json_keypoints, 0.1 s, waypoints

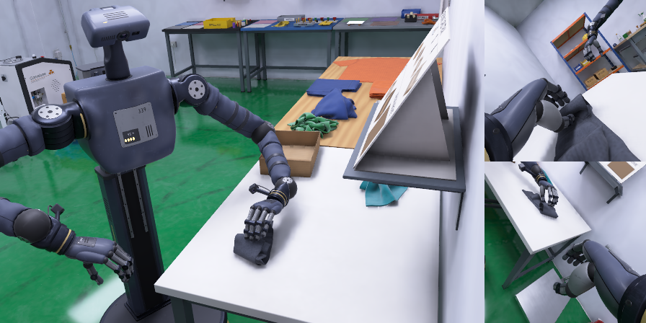R 452 -259 907, 9 15 -98, 49 85 17, 52, tips 15 13 125, 21 80 125, 4 80 125, -13 81 122, -27 83 109. L 485 136 844, 31 -68 -66, -27 61 -75, 26, tips 15 -26 124, 21 -67 125, 4 -68 126, -13 -68 121, -28 -70 110. Base. Camera 1333 -475 1575, -74 52 -42, 60 79 -8
{"right": {"points": [441.4, -277.0, 1025.3, 434.1, -290.0, 900.8, 469.6, -228.1, 913.4], "thumb": [15.0, 12.8, 124.6], "index": [20.9, 80.4, 125.4], "middle": [4.2, 80.0, 125.4], "ring": [-12.5, 80.7, 121.8], "little": [-27.3, 83.0, 108.9]}, "left": {"points": [448.4, 218.0, 923.5, 479.0, 150.1, 826.6, 491.3, 122.1, 861.1], "thumb": [15.2, -26.4, 124.2], "index": [21.1, -67.0, 125.2], "middle": [3.8, -68.0, 125.7], "ring": [-12.6, -67.8, 121.4], "little": [-27.9, -69.8, 109.7]}, "base": [0.0, 0.0, 0.000]}

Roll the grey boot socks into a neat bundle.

{"right": {"points": [441.9, -276.9, 1025.6, 434.2, -289.6, 901.2, 469.0, -228.3, 913.4], "thumb": [15.1, 12.9, 124.6], "index": [20.9, 80.3, 125.7], "middle": [4.3, 78.9, 125.3], "ring": [-12.5, 80.9, 121.8], "little": [-27.1, 82.7, 108.7]}, "left": {"points": [446.2, 218.6, 955.8, 468.6, 170.1, 845.9, 483.7, 136.5, 873.4], "thumb": [15.1, -26.4, 124.4], "index": [21.1, -67.6, 125.1], "middle": [3.7, -67.9, 125.7], "ring": [-13.0, -67.1, 121.3], "little": [-27.8, -70.0, 109.7]}}
